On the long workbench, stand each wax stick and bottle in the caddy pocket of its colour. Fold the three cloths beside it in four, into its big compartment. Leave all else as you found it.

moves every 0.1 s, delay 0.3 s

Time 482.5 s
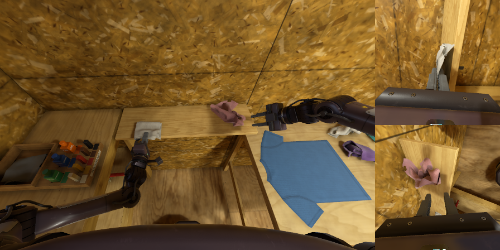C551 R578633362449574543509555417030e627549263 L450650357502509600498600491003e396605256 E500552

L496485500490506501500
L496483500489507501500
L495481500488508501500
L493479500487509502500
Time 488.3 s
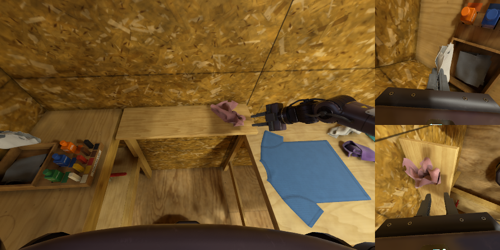C551 R578633362449574543509555417030e628549263 L331611328487582556518557420003e372537223 E500552

L497520497501502501500
L497523495501502501500
L498525493501501500500
L500525491502501500500
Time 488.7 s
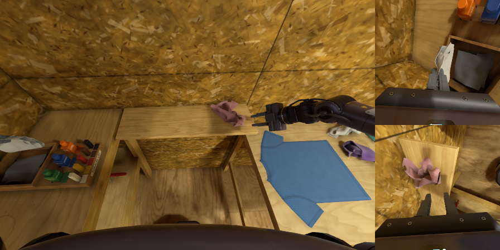C551 R578633362449574543509555417030e628549263 L329619328488582556517557420003e372539224 E500552

L500524489502501500500
L501521488502502501500
L501518487502502501500
L501515488502501500500
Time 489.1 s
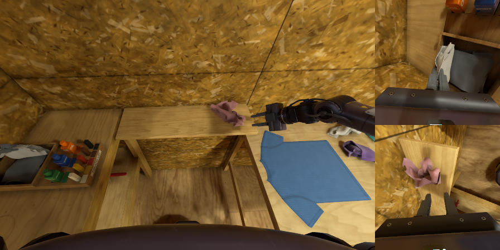C551 R578633362449574543509555417030e628549263 L329631325489581558514559421003e371540226 E500552

L501514489502501500500
L501512490501502500500
L501510491501501500500
L502508492501501500500e500504498
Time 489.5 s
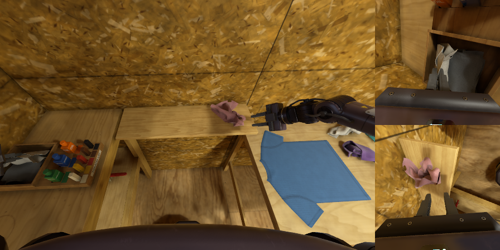C551 R578633362449574543509555417030e628549263 L328639320490579561512561422003e371540226 E500552

L502505494
L501502496
L501502497
L501501498
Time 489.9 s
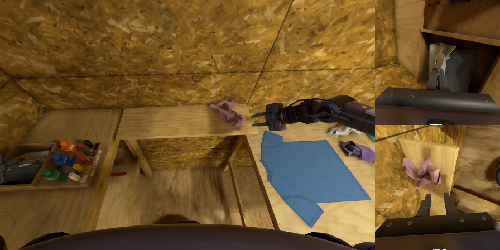C551 R578633362449574543509555417030e628549263 L329644317492578562510563423003e371541226 E500552

hold
hold
hold
L501503496501501501500
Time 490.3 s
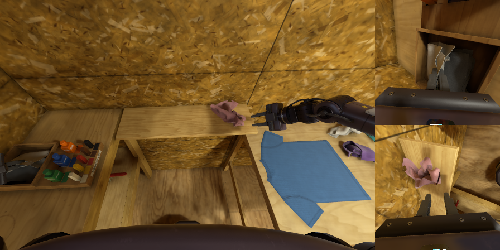C551 R578633362449574543509555417030e628549263 L329645316492578562510562423003e371542226 E500552

L501508494
L501509494502501500500
L501508495
L500506497
L500504498
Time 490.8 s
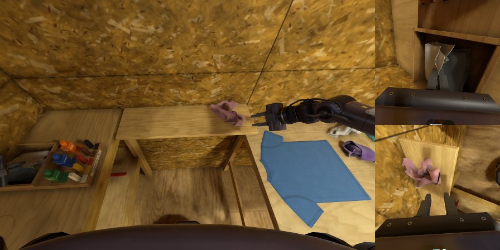C551 R578633362449574543509555417030e628549263 L329647315492577563509563423003e371542226 E500552

L501501498
hold
hold
L501499499500501500510
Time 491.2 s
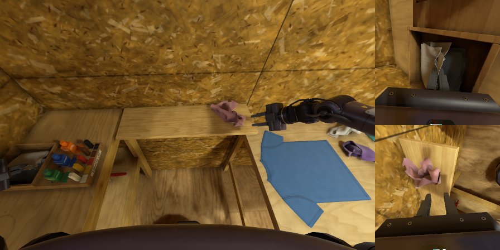C551 R578633362449574543509555417030e628549263 L329650314492577564509564424003e371544227 E500552

hold
hold
hold
hold
hold
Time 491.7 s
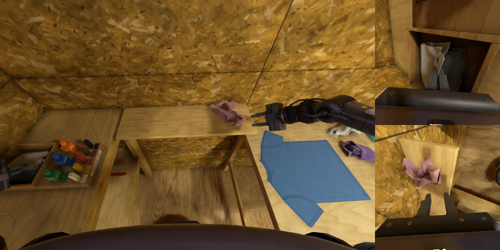C551 R578633363449574543509555417030e628549263 L329650314493577564508564424003e371544227 E500552

hold
L501497498
L502495497
L503492494500499500500
L503489492
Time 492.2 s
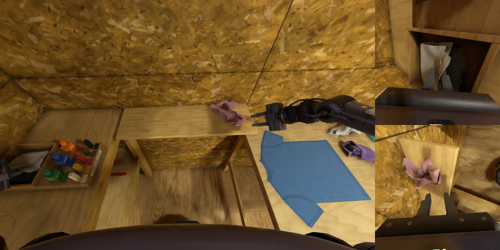C551 R578633362449574543509555417030e628549263 L329650314493577564508564424013e371544227 E500552

L504484491
L505481489499499500500
L507477489498498500500
L509473491498498500500
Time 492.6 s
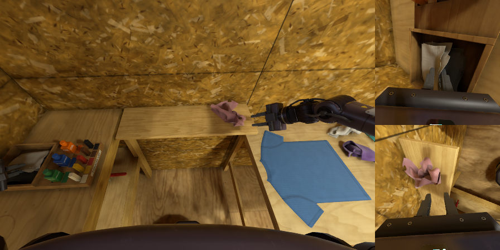C551 R578633362449574543509555417030e628549263 L329647312492577564509564424013e372541224 E500552

L511470493498498499500
L513468496497498499500
L514468499497499500500
L513471502497499500500
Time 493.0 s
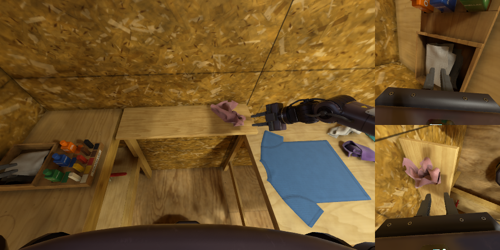C551 R578633363449574543509555417030e628549263 L332637308491578562511562422013e374534218 E500552

L512475503497499499500
L510479503498500499500e503497496
L507483502
L506486501499501500500
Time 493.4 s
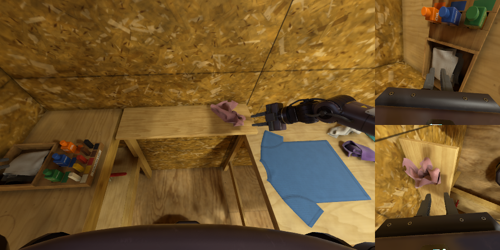C551 R578633363449574543509555417030e627549264 L337624308489581558513559420013e378527212 E500552

L504490500
L503494500
hold
hold
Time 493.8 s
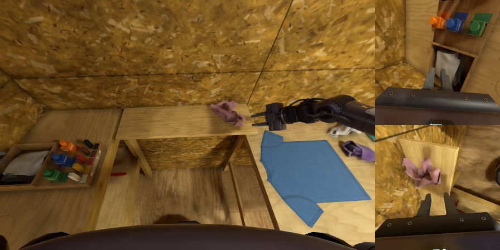C551 R578633363449574543509555417030e628549263 L341616309490582556513557419013e380524210 E500552

L501500499
hold
hold
hold
L504498500500501500509
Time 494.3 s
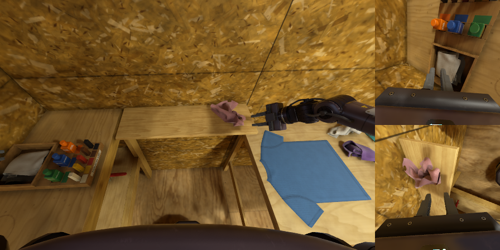C551 R578633363449574543509555417030e628549263 L342615310490583555513556418013e380524210 E500552

L508498502500502501500
L513497505501504502500
L519496507502506502500
L526495510503509503500
L533493514503511505500
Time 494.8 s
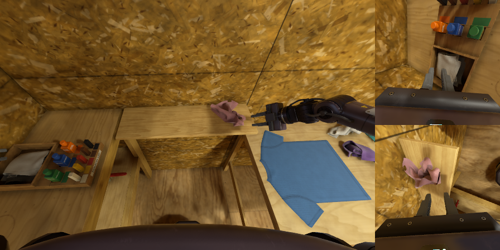C551 R578633363449574543509555417030e628549263 L344614311491583556511556418022e380524210 E500552

L539492517503513506500
L544492518504515506500
L547492519505516506500
L547493519505516506500
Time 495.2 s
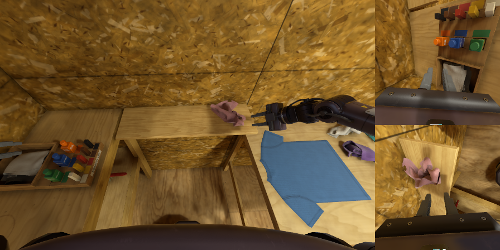C551 R578633363449574543509555417030e628549264 L356612316495580560495560420022e381523209 E500552

L545495518505516506500
L542497516505516507500
L537499513506516508500
L534501511508515507500
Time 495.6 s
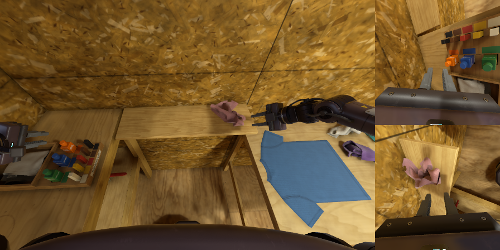C551 R578633363449574543509555417030e627549263 L377609325502575566470563428022e380524211 E500552

L533503509508515507500
R500499498501500500486 L531504507508514508500
R500500499500500500500 L530505507508514508500
L530505508508514508500
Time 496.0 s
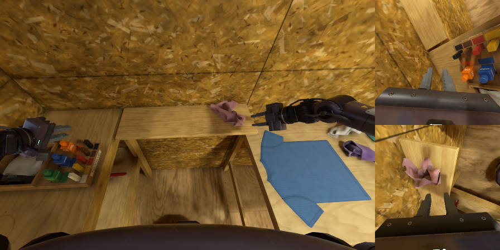C551 R578633362449574543509555417030e627549263 L393609332511569571448565445022e377526214 E500552

R500501500498501501500 L530505508508515508500
R500502500498501501500 L530505507508515507500
R500502501497501501500 L530505507508514507500
R499503501496501502500 L530505506509514508500
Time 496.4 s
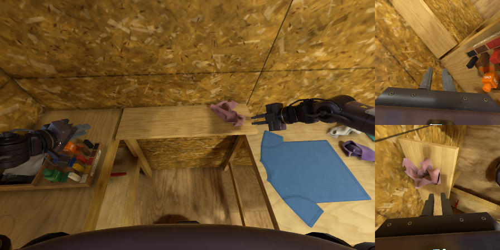C551 R578633363449574543509554417016e627549264 L407612336518562576429562466022e375529219 E500552

R499505501495501503500 L530505506509514508500
R500506502495502503500 L531505506508514508500
R500506502494502503500 L531507506508514508500
R500507503493502503500 L531508505510513507500
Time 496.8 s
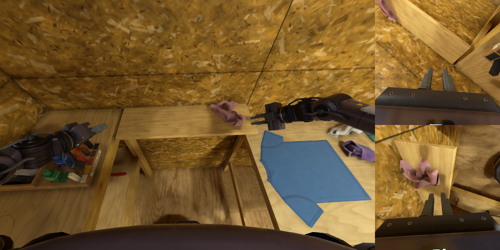C551 R578635363448575540506550413016e626549266 L420614339529555578417556491022e372535226 E500552

R500508503492502503500 L532511502511512507500
R499508503491502504500 L533514499512512507500
R499508504491502504500 L533515498513511507500
R499509503491502504500 L533516498513510507500
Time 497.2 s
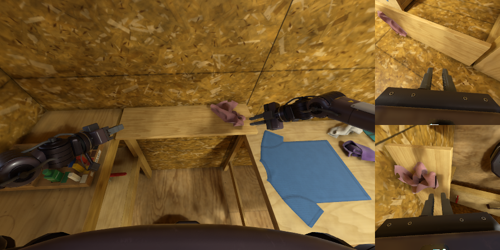C551 R578638365445577534501541409016e624550271 L435618342539548578412545516022e370543233 E500552

R500508503492502504500 L534517498513511506500
R500507503493502503500 L534517497514511506500
R500506503493502503500 L533516496514510507500
R499505502494502503500 L532516496513510506500e510530519
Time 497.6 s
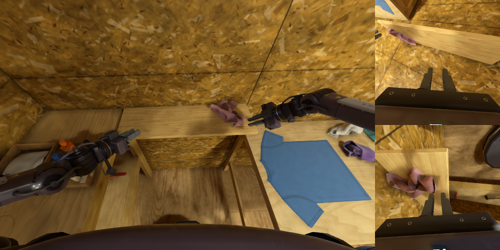C551 R578642367441577524496527404016e619552278 L450625342548538579413530538022e370556242 E500552

R499504501495502502500 L528515497511509505500
R500504500496501501500 L524512498510508505500
R500503500497501501500 L520511497508506504500
R499502500498501501500 L515508497506504503500
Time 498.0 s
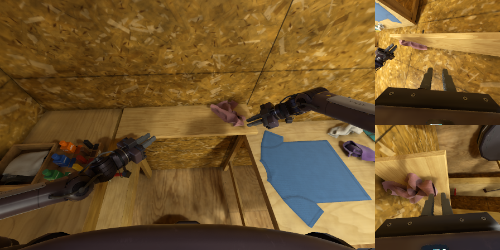C551 R577645369438576519492517402016e615554284 L464633341558527577418512556022e373570249 E500552

R499500499499500501500 L509504497504503502500
R500500499499500501500 L505502498502502501500
L502501499
hold
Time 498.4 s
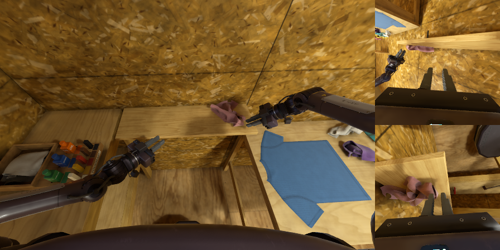C552 R577647369437576516490512401016e613555286 L472638340563522575423501564022e377579253 E500552

hold
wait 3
L498499499
hold
hold
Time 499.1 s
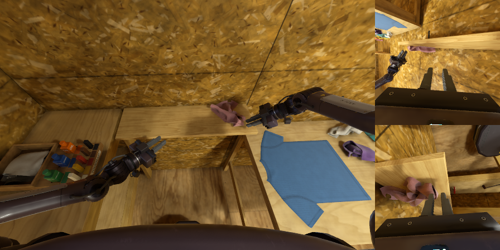C551 R577647369436576515490512401016e612556287 L473638340563521574424500565022e378580254 E500552

hold
R497500499502498499500
R495502500504496499500
R494504501504495499500
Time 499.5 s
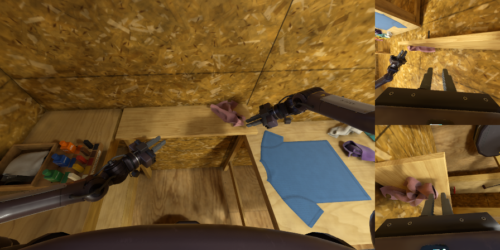C551 R577647369436576515490512401016e612556287 L473638340563521574424500565022e378580254 E500552

R494505501504495499500
R493505500503497499500
R493506500
R493506500
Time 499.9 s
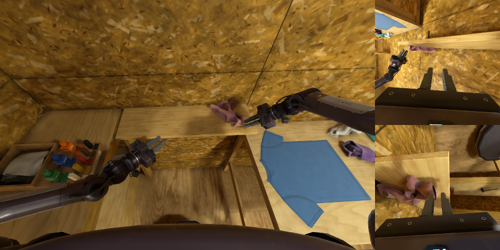C551 R575649370436576515496517401016e611556288 L473638340563521574424500565022e377580254 E500552

R493506500
R494506500
R494506500
R495505500
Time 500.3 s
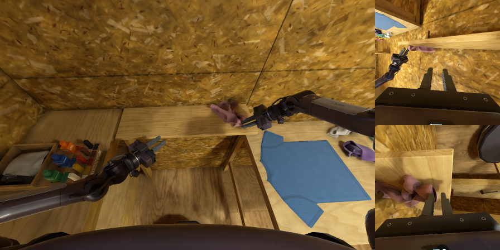C551 R573652371437576515498518402016e610558289 L473638340563521574424500565022e378580254 E500552

R496504500
R497502499
R498501499
R499500499
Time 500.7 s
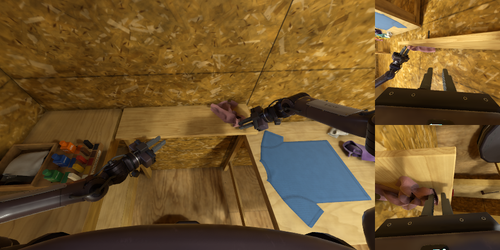C551 R570655371437576515498518402016e608560290 L473638340563521574424500565022e378580254 E500552

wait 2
R499499498500500500484
hold
R500499499
hold
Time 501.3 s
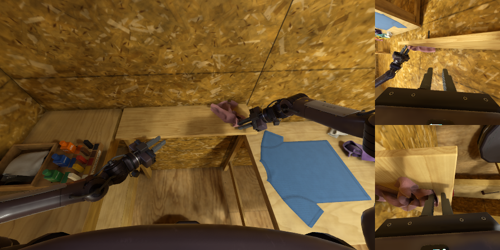C551 R570656372437576516498518402016e607561291 L473638340563521574424500565022e378580254 E500552

hold
hold
hold
hold
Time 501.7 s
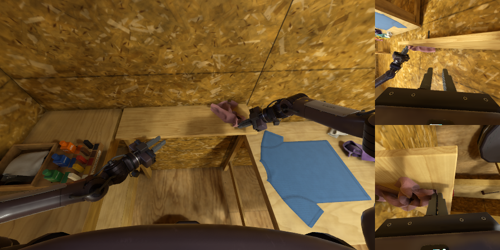C551 R570656372437576515498518402002e607561291 L473638340563521574424500565022e378580254 E500552

R500498499
R500496499
R499493499
R499491499500500499500
R499488500499501499500
R499485500499501499500
R499481501499500499500
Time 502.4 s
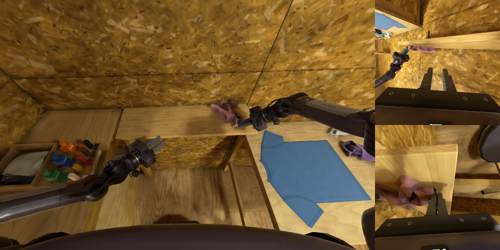C551 R569654372437576515498518402002e608560291 L473638340563521574424500565022e378580254 E500552

R498479501499500499500
R496476502499501498500
R496474502498501498500
R494471502498500498500
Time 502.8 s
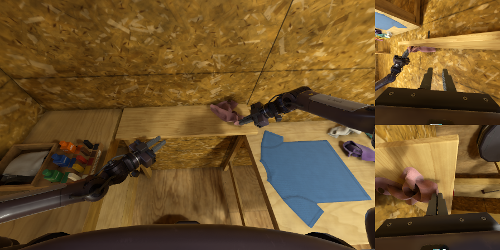C551 R569648372438577515497517401002e609556290 L473638340563521574424500565022e378580254 E500552

R491469502498499498500
R488466501498499498500
R486464501498499498500
R484461501498499497500
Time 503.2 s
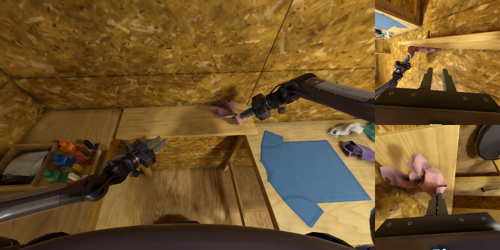C551 R568637374440579514497515401002e609549290 L473638340563521574424500565022e377580254 E500552

R482459501498498497500
R479457500498497497500
R477457498498498497500
R475459496498498498500
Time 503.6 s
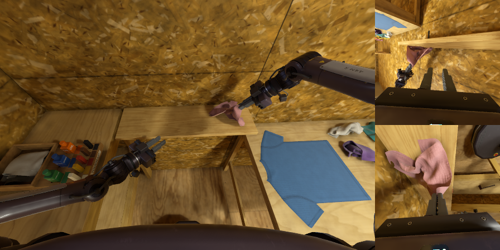C551 R562621375443582511498512401002e607541291 L473638340563521574424500565022e378580254 E500552

R475462494498497498500
R476465493498497498500
R477468493498497498500
R479472493499497498500
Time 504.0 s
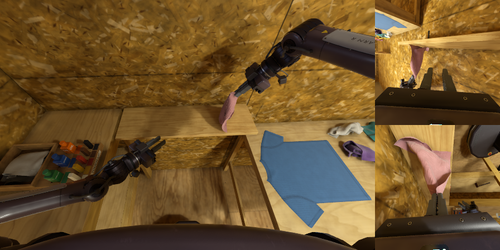C552 R552602375447584506502509400002e602530293 L473638340563521574424500565022e378580254 E500552

R480474493499498498500
R482476493498498498500
R484477494499498499500
R486480494499498499500
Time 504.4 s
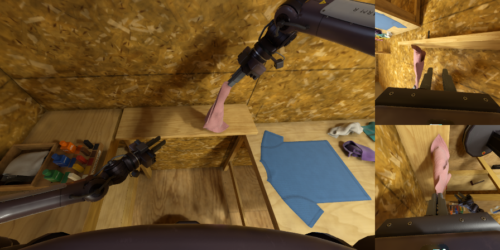C551 R542588373449586502507507400002e595522294 L473638340563521574424500565022e378580254 E500552

R488483494499498499500
R489485495499499499500
R491488496499499499500
R494490496
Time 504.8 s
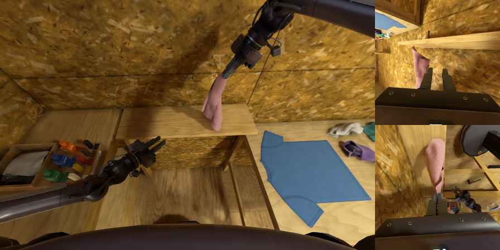C551 R534578371452587499510504401002e589517295 L473638340563521574424500565022e378580254 E500552

R495492496500499500500
R497495497
R499497498
R500498498
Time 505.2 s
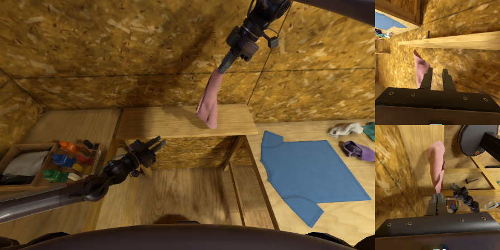C551 R530573370453588497512503401002e585513295 L473638340563521574424500565022e378580254 E500552

hold
hold
hold
hold
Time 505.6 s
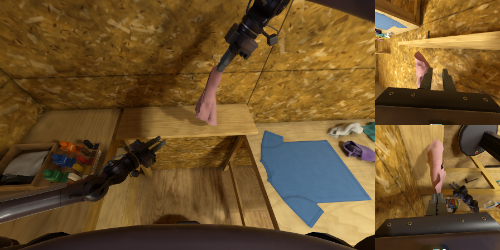C551 R529571370453588497512503401002e584512295 L473638340563521574424500565022e378580254 E500552

R502500497
hold
R502500498
hold
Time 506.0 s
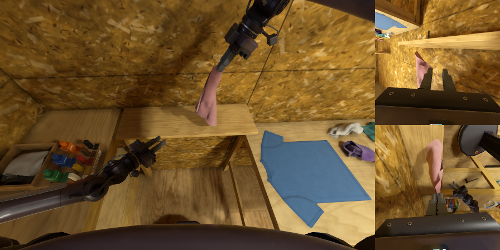C551 R529571369453588497512503401002e584512295 L473638340563521574424500565022e378580254 E500552

hold
hold
hold
hold
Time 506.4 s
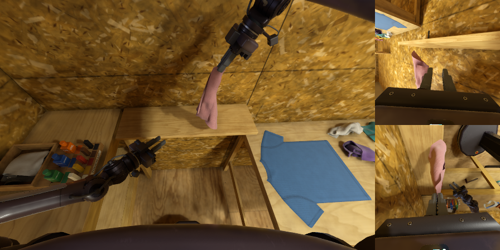C551 R529572369453588497512503401002e584512295 L473638340563521574424500565022e378580254 E500552

hold
hold
hold
hold
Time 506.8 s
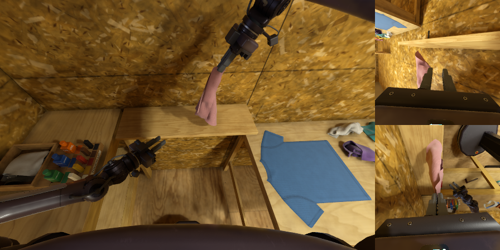C551 R529572369453588497512503401002e584512295 L473638340563521574424500565022e378580254 E500552

hold
hold
hold
hold
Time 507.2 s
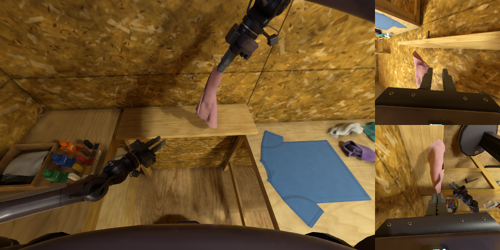C551 R529572369453588497512503401002e584512295 L473638340563521574424500565022e378580254 E500552

hold
hold
hold
hold
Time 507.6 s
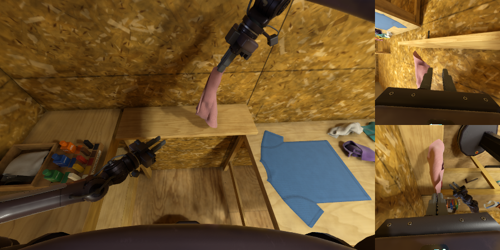C551 R529572369453588497512503401002e584512295 L473638340563521574424500565022e378580254 E500552

hold
hold
hold
hold
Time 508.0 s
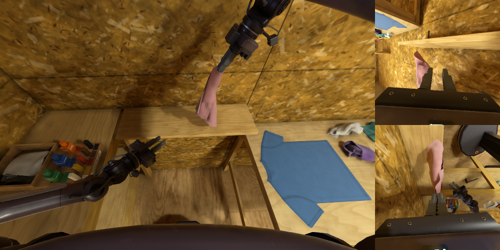C551 R529572369453588497512503401002e584512295 L473638340563521574424500565022e378580254 E500552

hold
hold
hold
hold
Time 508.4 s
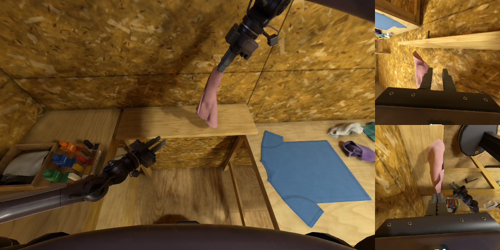C551 R529572369453588497512503401002e584512295 L473638340563521574424500565022e378580254 E500552

hold
hold
hold
hold
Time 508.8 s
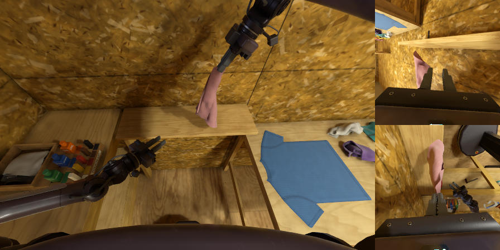C551 R529572369453588497512503401002e584512295 L473638340563521574424500565022e378580254 E500552

hold
hold
hold
hold
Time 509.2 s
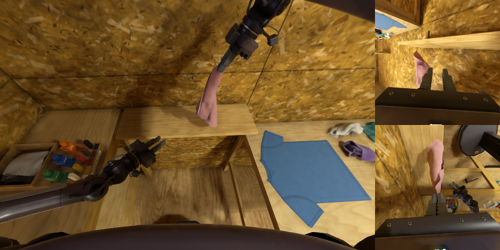C551 R529572369453588497512503401002e584512295 L473638340563521574424500565022e378580254 E500552

hold
hold
hold
hold
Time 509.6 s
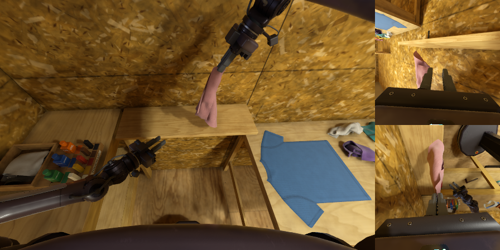C551 R529572369453588497512503401002e584512295 L473638340563521574424500565022e378580254 E500552

L502499499501500500500
L505498500502499499500
L509496500503498499500
L512494500504497498500
L516492501506496497500
